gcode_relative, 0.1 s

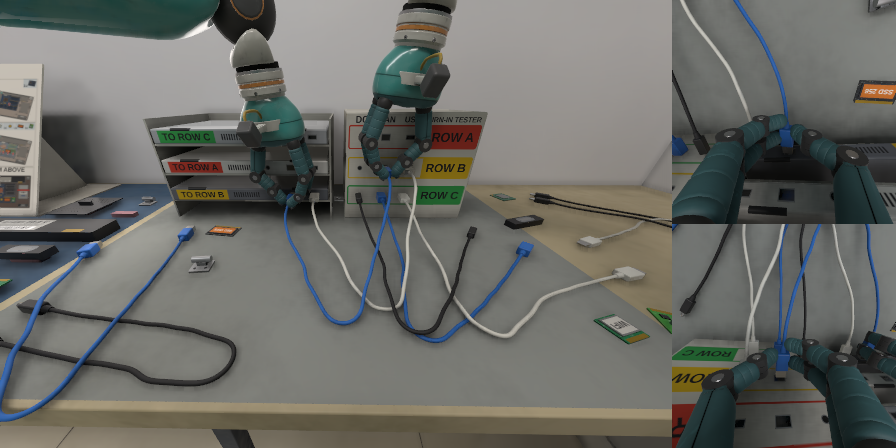R 540 -80 109, 9 11 -99, -15 98 10, 7, tips 0 -14 145, 12 9 146, -12 11 147. L 546 78 59, 9 -11 -99, 18 98 -9, 5, tips 0 15 144, 12 -5 145, -12 -9 148. Base. Head 0 29. Camera 193 0 198, 88 0 -48, 0 -100 0

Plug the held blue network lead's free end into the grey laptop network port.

T1 G91 G1 X0.0 Y0.0 Z0.0 A0.0 B0.0 C0.0 S0.0
T2 G91 G1 X-1.2 Y0.2 Z-0.2 A0.0 B-0.1 C0.1 S0.0
